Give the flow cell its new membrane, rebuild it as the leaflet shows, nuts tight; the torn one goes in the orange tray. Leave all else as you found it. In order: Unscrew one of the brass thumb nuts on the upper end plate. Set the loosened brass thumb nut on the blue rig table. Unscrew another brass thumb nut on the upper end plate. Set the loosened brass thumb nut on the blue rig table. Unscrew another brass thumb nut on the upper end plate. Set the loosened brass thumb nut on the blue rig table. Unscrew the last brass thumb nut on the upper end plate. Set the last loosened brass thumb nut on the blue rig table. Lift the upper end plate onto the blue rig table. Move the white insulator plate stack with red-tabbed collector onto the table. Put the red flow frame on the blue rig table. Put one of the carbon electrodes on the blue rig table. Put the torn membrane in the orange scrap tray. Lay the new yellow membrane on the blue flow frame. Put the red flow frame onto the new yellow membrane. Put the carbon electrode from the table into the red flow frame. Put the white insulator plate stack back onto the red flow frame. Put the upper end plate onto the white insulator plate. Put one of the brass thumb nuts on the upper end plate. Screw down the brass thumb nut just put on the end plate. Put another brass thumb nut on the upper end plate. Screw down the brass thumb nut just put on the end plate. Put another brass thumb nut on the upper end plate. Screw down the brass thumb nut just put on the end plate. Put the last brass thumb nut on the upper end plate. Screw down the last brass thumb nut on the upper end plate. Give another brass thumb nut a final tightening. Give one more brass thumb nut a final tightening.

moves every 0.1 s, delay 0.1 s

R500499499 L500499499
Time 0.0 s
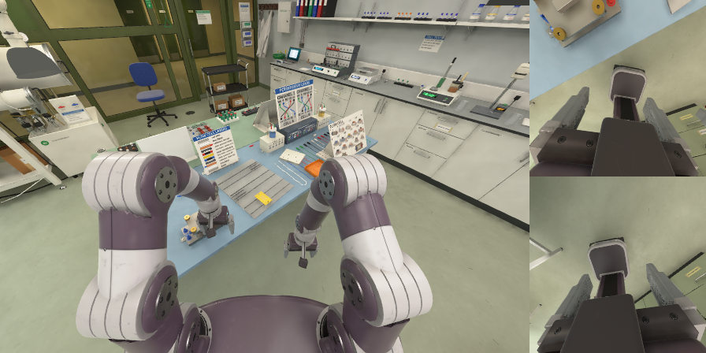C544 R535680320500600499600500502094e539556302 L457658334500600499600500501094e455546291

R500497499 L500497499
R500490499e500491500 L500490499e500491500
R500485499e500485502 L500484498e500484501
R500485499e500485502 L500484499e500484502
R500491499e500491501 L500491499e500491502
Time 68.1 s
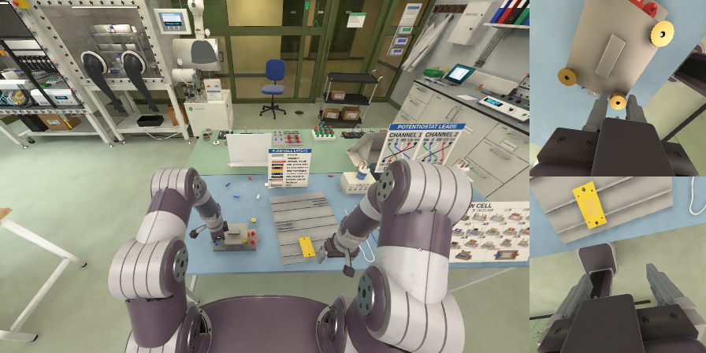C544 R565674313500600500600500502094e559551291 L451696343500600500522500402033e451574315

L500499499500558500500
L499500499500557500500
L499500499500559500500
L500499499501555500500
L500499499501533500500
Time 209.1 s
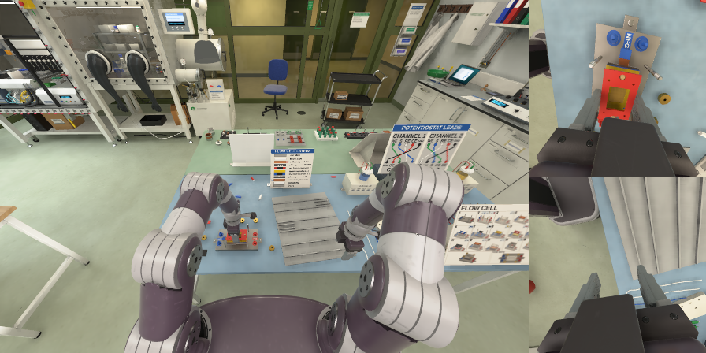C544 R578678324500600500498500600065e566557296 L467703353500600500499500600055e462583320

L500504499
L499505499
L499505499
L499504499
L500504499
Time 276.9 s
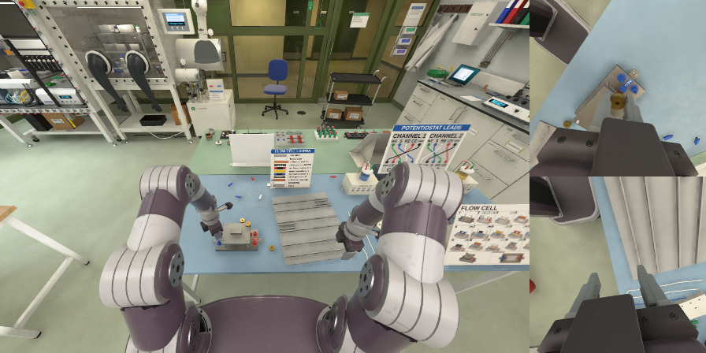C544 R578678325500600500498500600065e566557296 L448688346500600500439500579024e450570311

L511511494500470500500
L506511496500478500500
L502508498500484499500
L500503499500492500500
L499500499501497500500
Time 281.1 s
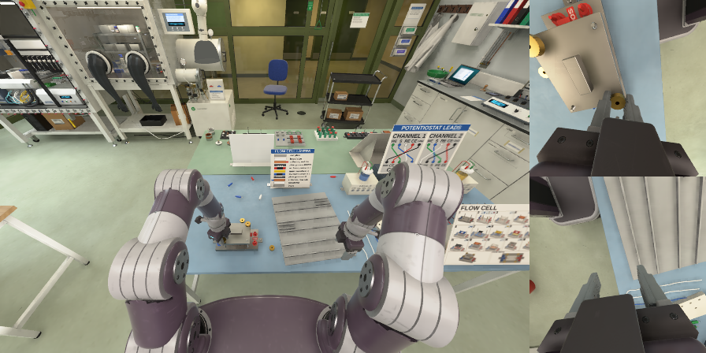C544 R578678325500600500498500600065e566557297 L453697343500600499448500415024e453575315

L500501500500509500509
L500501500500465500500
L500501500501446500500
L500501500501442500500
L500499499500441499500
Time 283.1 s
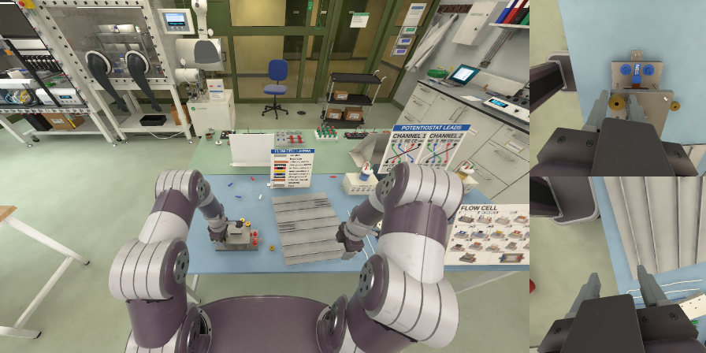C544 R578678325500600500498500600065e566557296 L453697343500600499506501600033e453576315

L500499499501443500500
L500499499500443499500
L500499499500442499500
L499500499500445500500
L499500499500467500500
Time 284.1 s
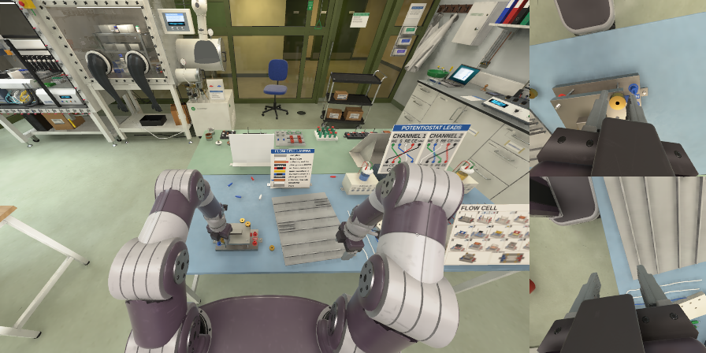C544 R578678325500600500498500600065e566557297 L454697343500600500406500533033e453576315

L499499499500525500487
L499499499500549500500
L499500499500556501500
L499500499500559501500
L499500499500559500494
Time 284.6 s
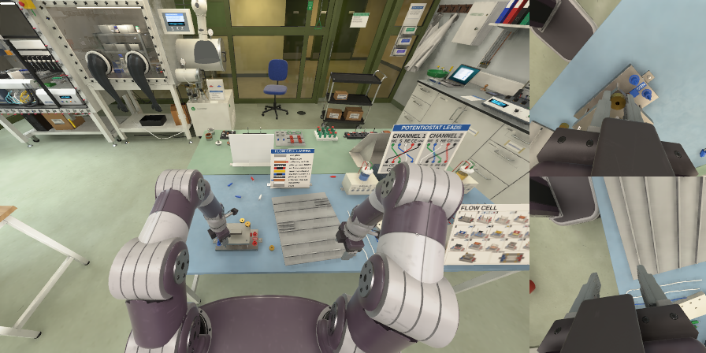C544 R578678325500600500498500600065e566557297 L453697343499600500450500586025e453576315

L499499500500557500500
L499499500500557500500
L499499500500559500500
L499499500500558500500
L499499501500558500500
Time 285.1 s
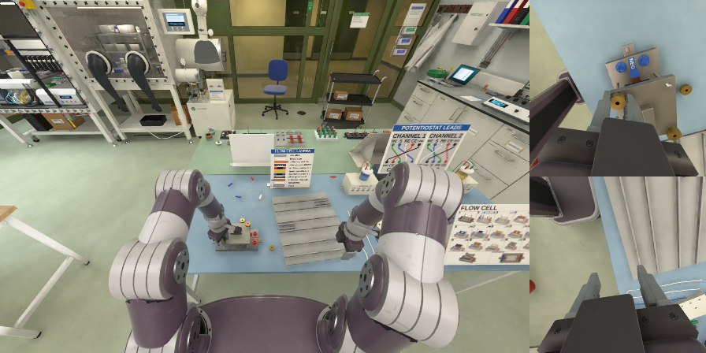C544 R578678325500600500498500600065e566557297 L454697343500600500556500583025e453576315

L499499501500557501500
L499499501501558501500
L499500501501557500500
L499500501500557500500
L500499501500557501500
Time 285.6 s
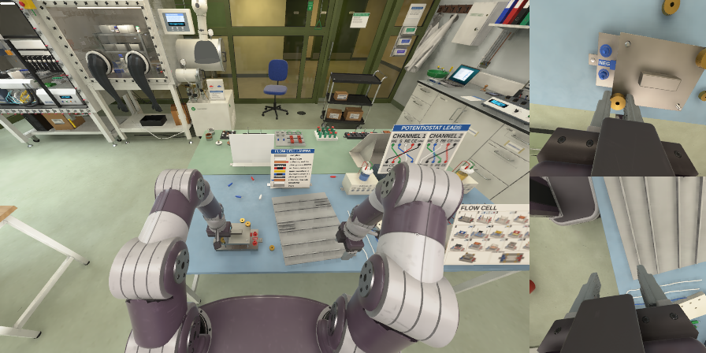C544 R578678325500600500498500600065e566557297 L453697343500600500599500488025e453576315

L500499501501558501500
L500499501501558500500
L500500501501558500500
L500500501501558500500
L500500501501557500500
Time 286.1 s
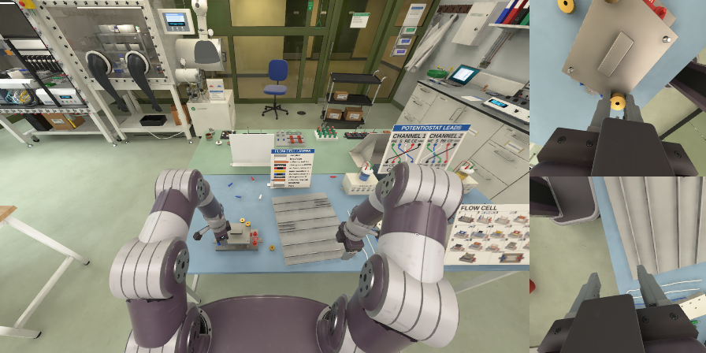C544 R578678325500600500498500600065e566557297 L453697343500600499532499405025e453576315

L500500500501557500500
L500499500501557500500
L500499500501559500500
L500499500501550500510
L500499500501508500508
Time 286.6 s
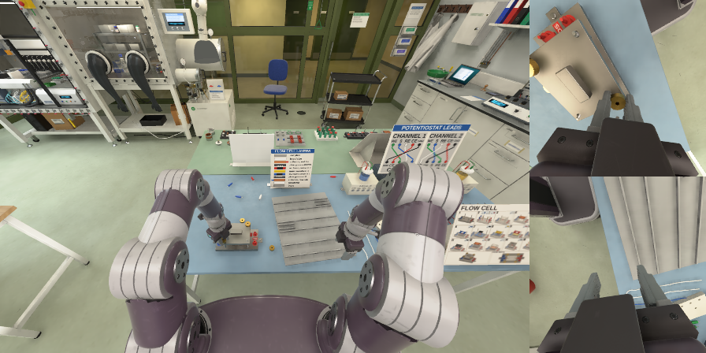C544 R578678325500600500498500600065e566557297 L453697343500600499430500428025e453576315

L500499500501464500500
L500500499500446500500
L500500498500443500500
L500499498500442500500
L500499499500442499500
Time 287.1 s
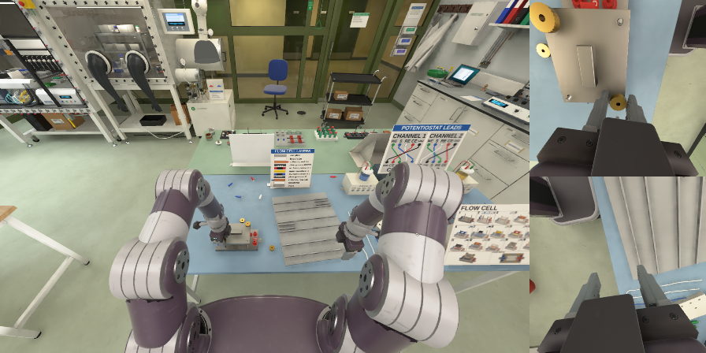C544 R578678325500600500498500600065e566557296 L454697343500600500495500400033e453576315

L499499499500442499500
L499500499500442500500
L500500499500442500500
L500499499500442500500
L500499499500443499500
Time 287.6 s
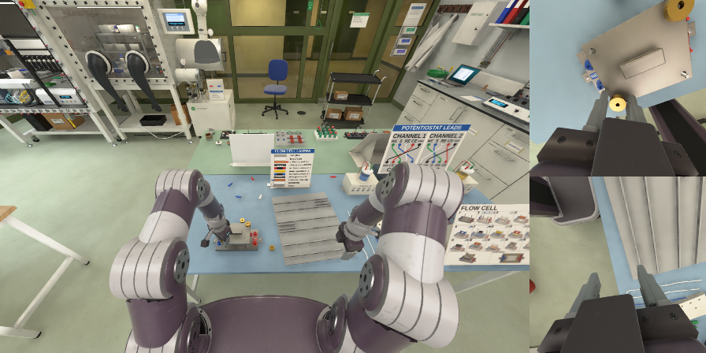C544 R578678325500600500498500600065e566557296 L454697343500600500588500453033e453576315

L500499499500443499500
L499499499500443500500
L499499499500442500500
L500500499500442499500
L500500499501442499500
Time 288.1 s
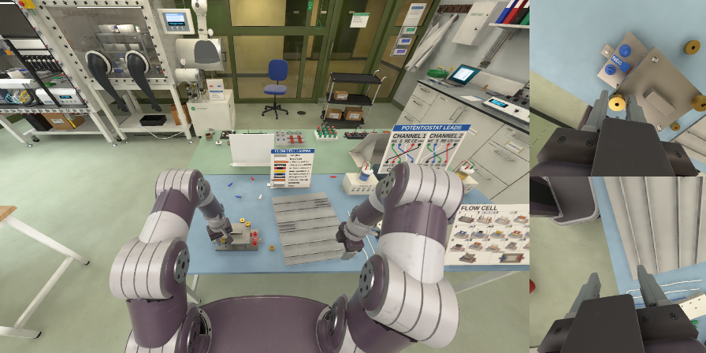C544 R578678325500600500498500600065e566557296 L453697343500600500582500558033e453576315

L500499499500442500500
L500499499500442500500
L499499499500442500500
L499499499501443499500
L500499499501442500500
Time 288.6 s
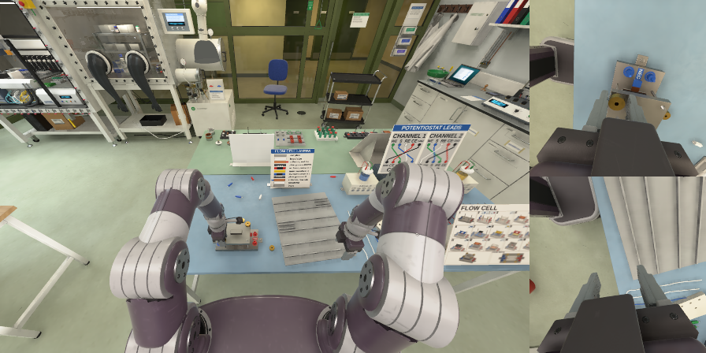C544 R578678325500600500498500600065e566557296 L453697343500600500484500599033e453576315

L500499499500442500500
L500499499500442499500
L500500499500447499500
L499500499500467500500
L499499499
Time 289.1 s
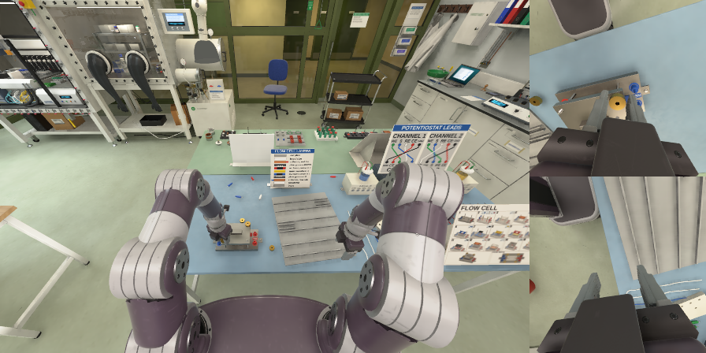C544 R578678325500600500498500600065e566557296 L454697343500600499407501537033e453576315

hold
L500499499500500500500
hold
L500499499500504500487
L500500499501525500500
L499500499501547500500
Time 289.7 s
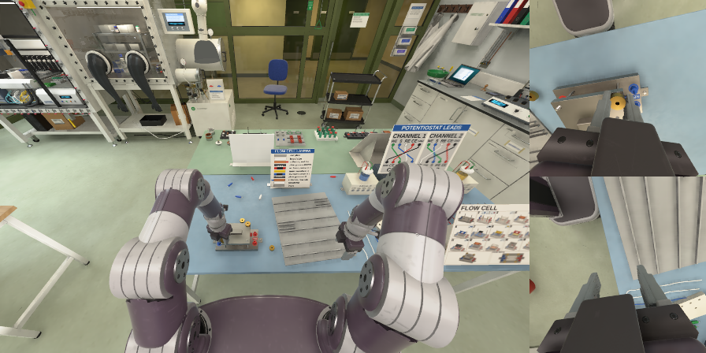C544 R578678325500600500498500600065e566557296 L454697343500600500409500540025e453576315

L499500499500556501500
L499500499500558501494
L499500500500558500500
L499500500500557500500
L499500500500558500500
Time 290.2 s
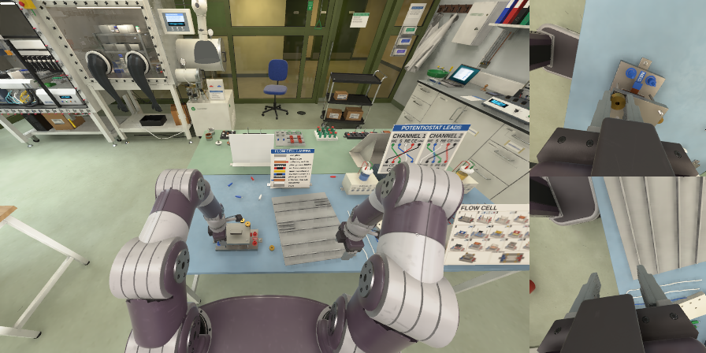C544 R578678325500600500498500600065e566557297 L454697343500600500492500600024e453576315

L499500500500558501500
L499500500500558501500
L499500501500558500500
L499500501500558500500
L499500501500558500500
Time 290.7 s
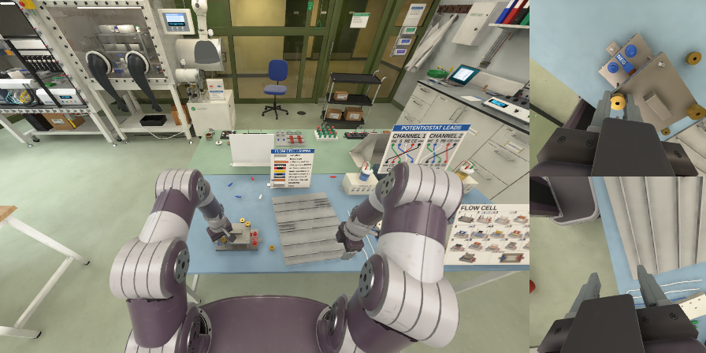C544 R578678325500600500498500600065e566557297 L454697343500600500586500552024e453576316

L499500501501558501500
L499500501501558501500
L500500501501558500500
L500499501500557500500
L500499501500558501500
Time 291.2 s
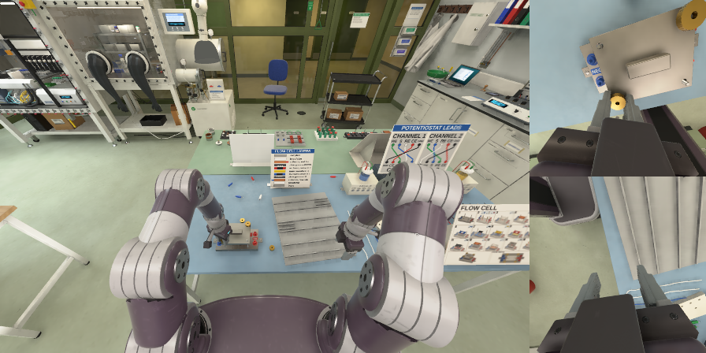C544 R578678325500600500498500600065e566557297 L454697343500600500584499446024e453576316

L500500501501558501500
L500500501501558500500
L500500501501558500500
L501500500501557500500
L501499500501557500500
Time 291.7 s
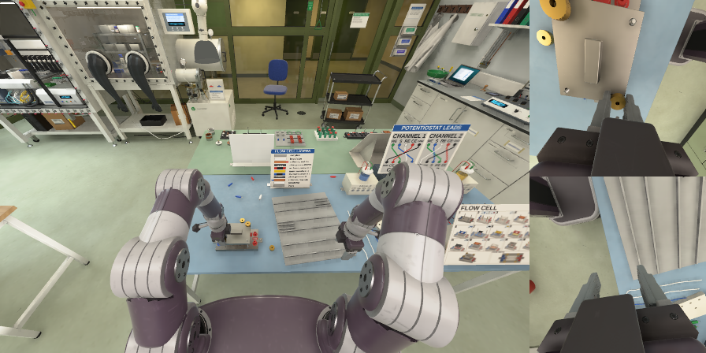C544 R578678325500600500498500600065e566557297 L453697343500600499488499401024e453576316

L501499500501558500500
L501499500501550500510
L500499500501508500508
L500500499501465500500
L500500499500445499500
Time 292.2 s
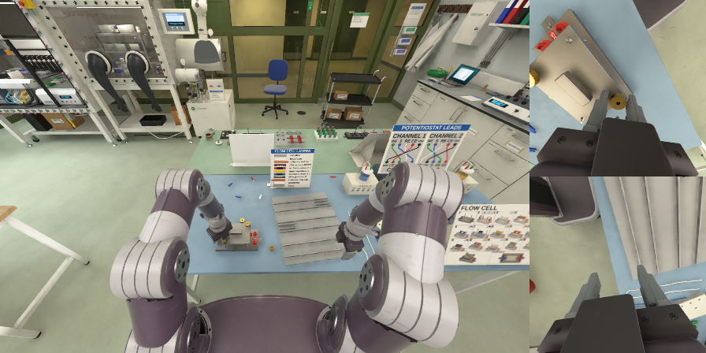C544 R578678325500600500498500600065e566557296 L453697343500600500435500424032e453576315

L500499499500442499500
L499499499500441500500
L499499499500442500500
L500499499500442499500
L500499499500442499500
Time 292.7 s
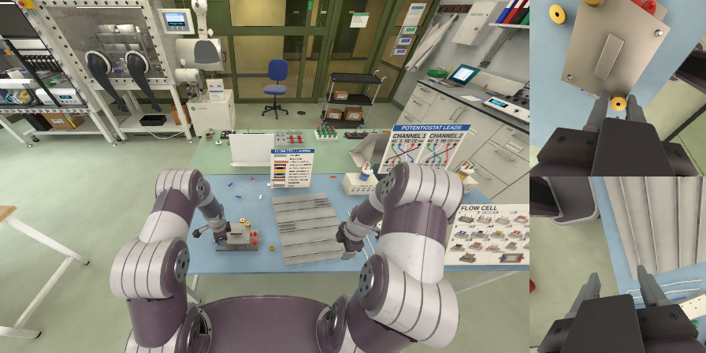C544 R578678325500600500498500600065e566557296 L453697343500600500539500408032e453576315

L500500499500442500500
L500500499500442500500
L500499499500443500500
L499499499500443499500
L499499499500442499500
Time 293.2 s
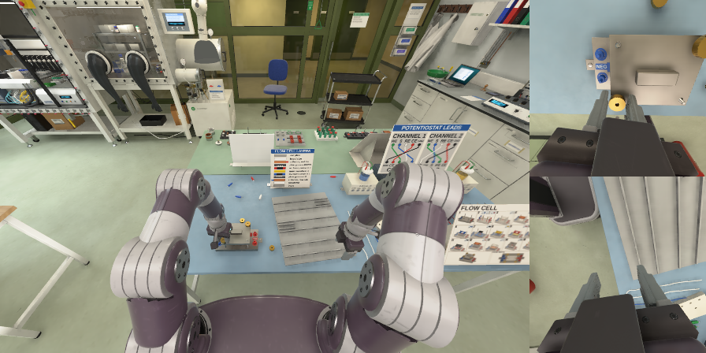C544 R578678325500600500498500600065e566557296 L454697343500600500600500494032e453576315

L500499499500442500500
L500499499500442500500
L500499499501442499500
L500499499501442499500
L499500499500442500500
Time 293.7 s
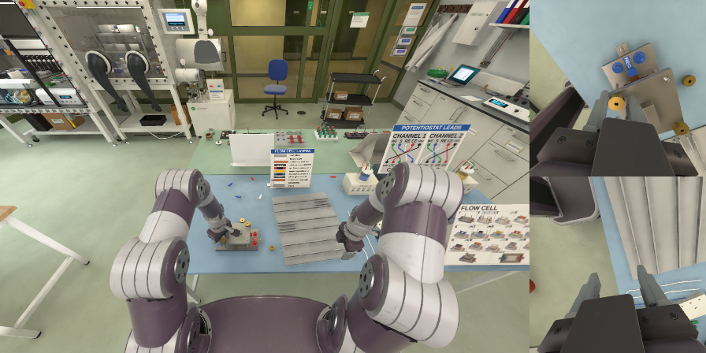C544 R578678325500600500498500600065e566557296 L454697343500600500549500587032e453576315

L499500499500442500500
L500499499500442499500
L500499499500442499500
L500499499500442500500
L500499499500443500500
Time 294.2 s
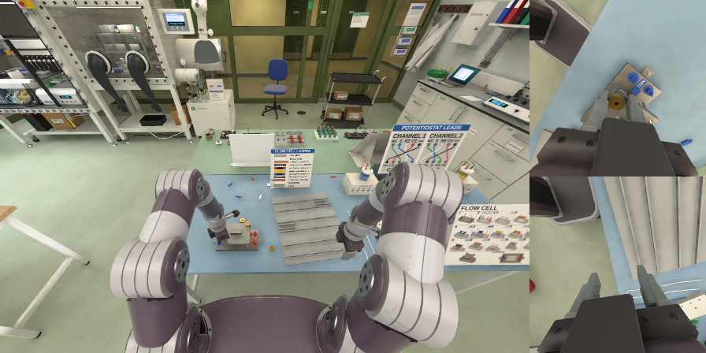C544 R578678325500600500498500600065e566557296 L453697343500600500443500582032e453576315

L500499499500446500500
L499499499501468500500
L499500499501490500500
hold
L500499499
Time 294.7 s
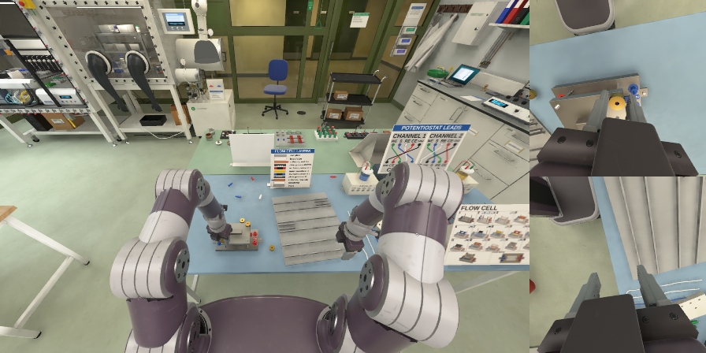C544 R578678325500600500498500600065e566557297 L453697343500600500406500533032e453576315

L500499499500504500488
L500499499500525500500
L499499499500547500500
L499499499500556501500
L499499500500557501494
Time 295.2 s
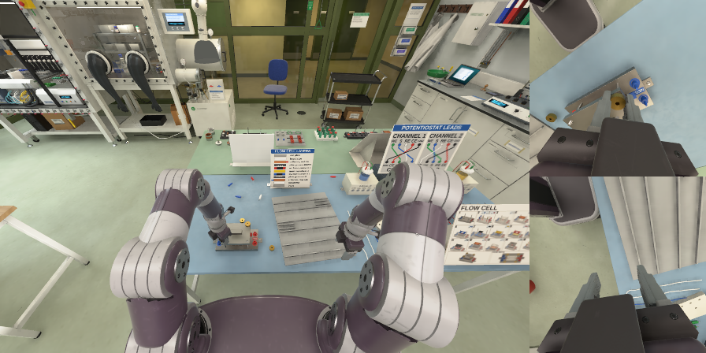C544 R578678325500600500498500600065e566557296 L453697343500600500432500573024e453576315

L499499500500558500500
L499499500500558500500
L499499500500558500500
L499499500500557500500
L499499500500558501500
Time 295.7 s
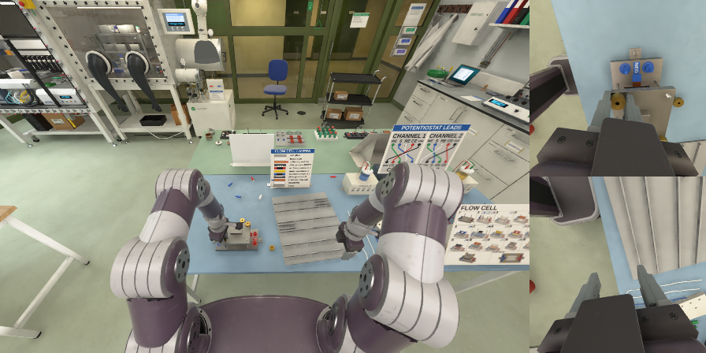C544 R578678325500600500498500600065e566557297 L454697343500600500535500594024e453576316

L499499500500559501500
L499499501500558501500
L499499501500557500500
L499499501500557500500
L499499501501558501500
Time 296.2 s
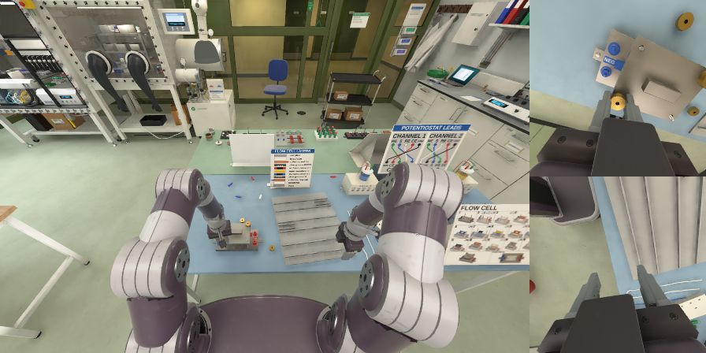C544 R578678325500600500498500600065e566557297 L454697343500600499600500509024e453576316

L500499501501558501500
L500499501501558500500
L500499501501557500500
L500499501501558501500
L500499501501559501500
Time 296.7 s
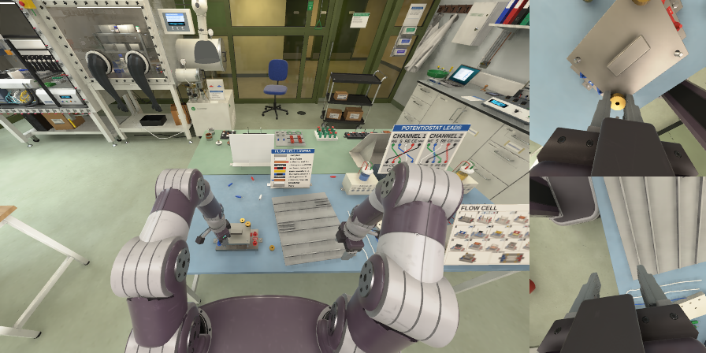C544 R578678325500600500498500600065e566557297 L454698343500600499553499415024e453576316

L500499501501558500500
L500499500501557500500
L500499500501557500500
L500499500501557500500
L500499500501550500510
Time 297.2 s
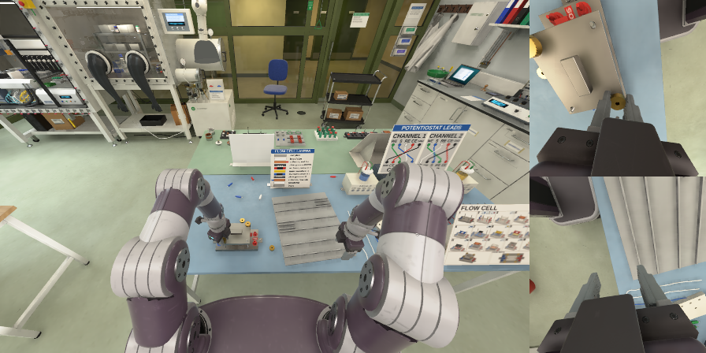C544 R578678325500600500498500600065e566557297 L453698343500600499447499415024e453576316

L500499500501509500508
L500499499501464500500
L500500498500445500500
L500500499500442499500
L500499499500442499500
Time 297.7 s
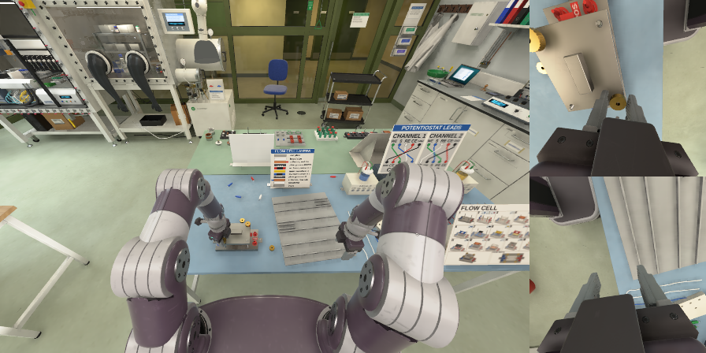C544 R578678325500600500498500600065e566557296 L454698343500600500474500404032e453576316

L499499499500442500500
L499499499500442500500
L500499499500443500500
L500499499500442499500
L500500499500442499500
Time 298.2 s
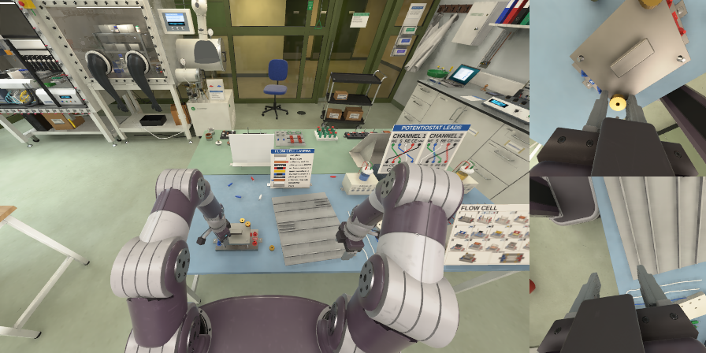C544 R578678325500600500498500600065e566557296 L454698343500600500575500434032e453576316

L499500499500442500500
L500499499500442500500
L500499499500442499500
L500499499500443499500
L499499499500442500500
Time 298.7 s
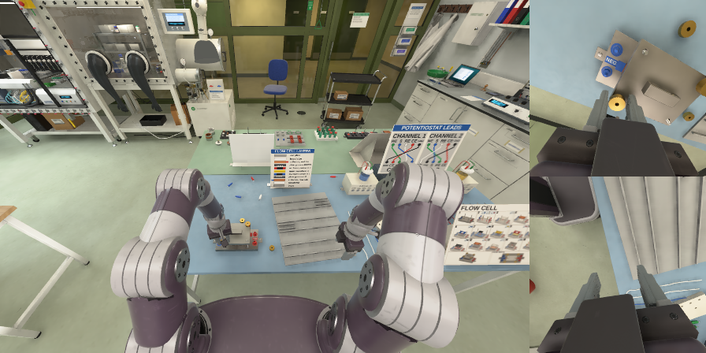C544 R578678325500600500498500600065e566557296 L453698343500600500592500538032e453576316

L499499499500443500500
L500499499500443500500
L500499499501442500500
L500500499501442500500
L500500499500442499500
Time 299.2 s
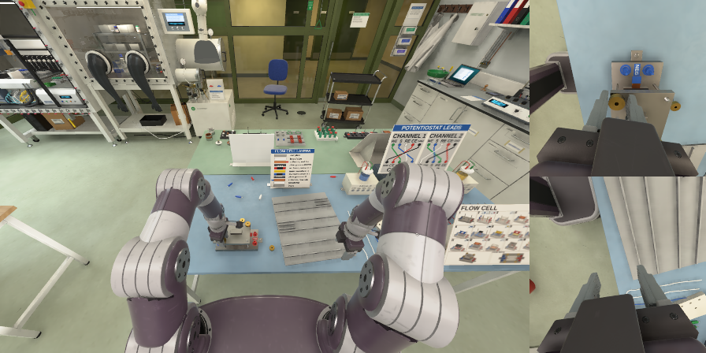C544 R578678325500600500498500600065e566557296 L453698343499600500506500600032e453576316

L500499499500443499500
L499499499500442500500
L499499499500442500500
L500499499501447500500
L500499499501467500500
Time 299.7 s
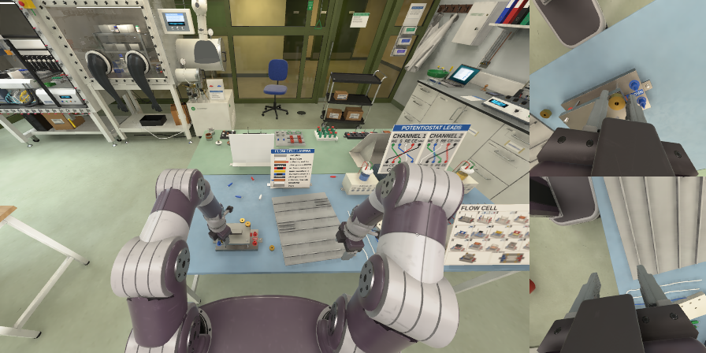C544 R578678325500600500498500600065e566557296 L453698343500600499414500550032e453576316

hold
L500499499500499500500
hold
L499500499500504500488
L499500499500525500500
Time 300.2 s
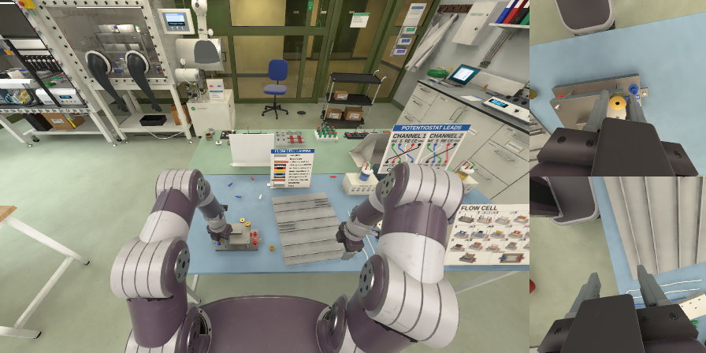C544 R578678325500600500498500600065e566557296 L454697343500600500406500534032e453576315

L500499499500547500500
L499499500500556500500
L499499500500557500500
L499499500500557500494
L499499500500557500500
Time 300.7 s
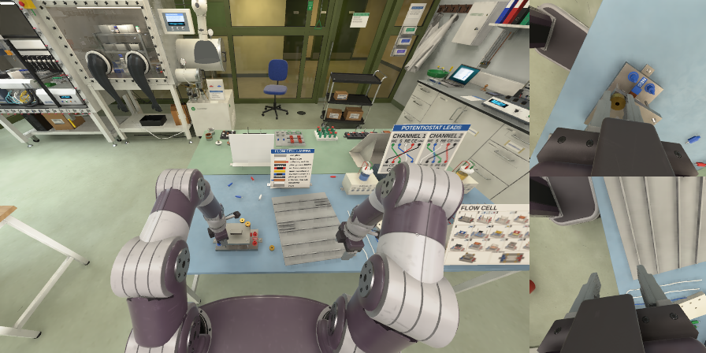C544 R578678325500600500498500600065e566557297 L453698343500600500469500595025e453576316

L499499500501557501500
L499499500501557501500
L499499500500556500500
L499499500500557500500
L499499500500557500500
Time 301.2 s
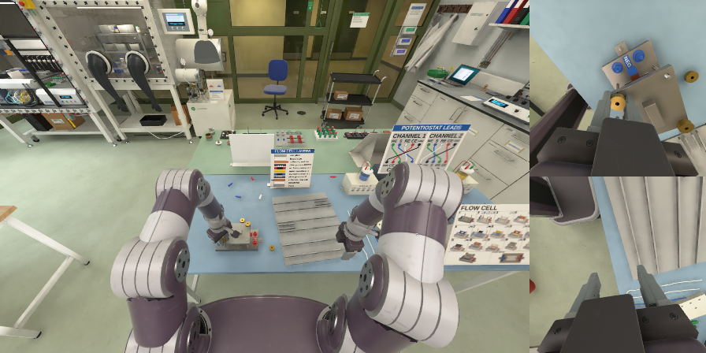C544 R578678325500600500498500600065e566557297 L454698343500600500571500570024e453576316

L499499501500557501500
L499499501501558501500
L499499501501557500500
L499499501500557500500
L500499501500558501500
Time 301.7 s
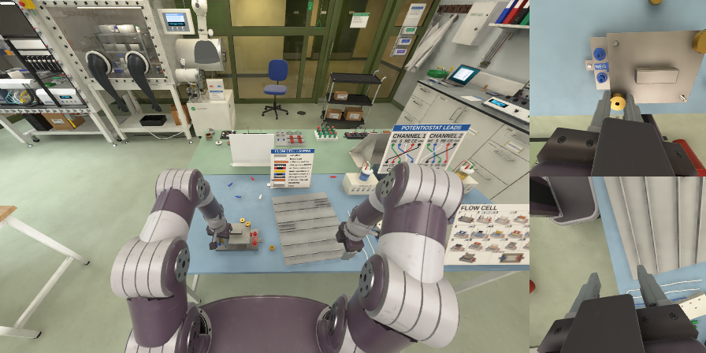C544 R578678325500600500498500600065e566557297 L453698343500600500595500469024e453576316

L500499501501558501500
L500499501501558500500
L500499501501557500500
L500499500501553500500
L500499500501534500500
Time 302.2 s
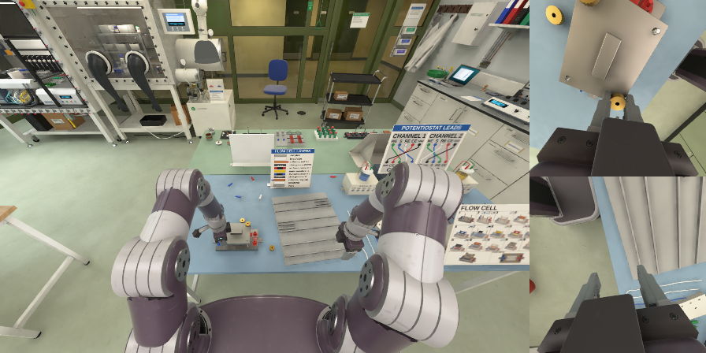C544 R578678325500600500498500600065e566557297 L453698343500600499517499401024e453576316

hold
hold
hold
L500499500501500500511
hold
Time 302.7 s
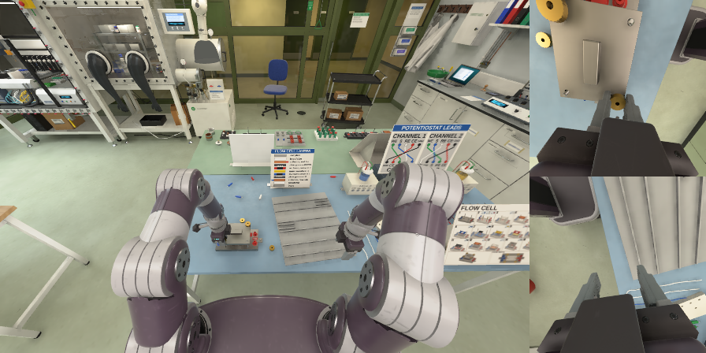C544 R578678325500600500498500600065e566557297 L453698343500600499497499400027e453576316

hold
hold
hold
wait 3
L500489499500488500500
L501480501500476500500
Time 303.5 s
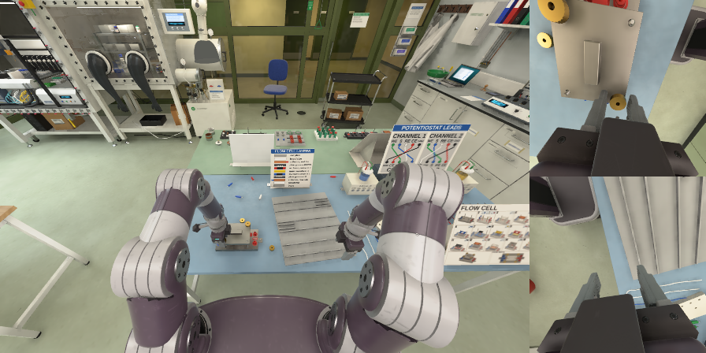C544 R578678325500600500498500600065e566557296 L453698343500600500497500400035e453576316

L505479511500471499500
L510481524500468499503
L516489536499462500500
L519498544499455500500
L520501547500451499500
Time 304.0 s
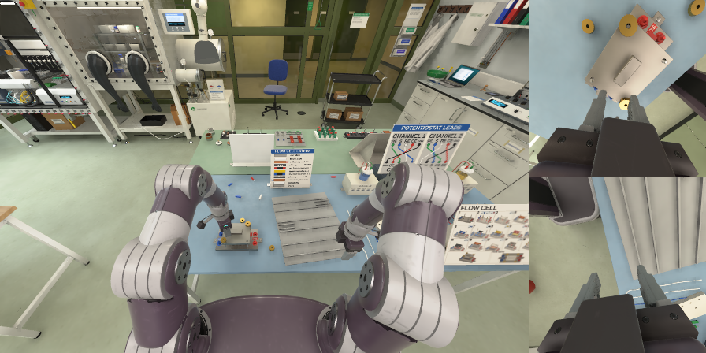C544 R578678325500600500498500600065e566557297 L458688354500600500553500415038e456572316

L520501547501450499503
L519503544501451500500
L518509540501453500500
L512525526501471499500
L504540511
